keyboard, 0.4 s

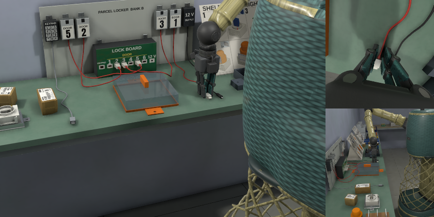R 170 762 1603, 0 100 0, 92 0 39, 17. Camera 780, 0 46 89, 100 -1 0

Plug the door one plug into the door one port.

> a1 r9 x17
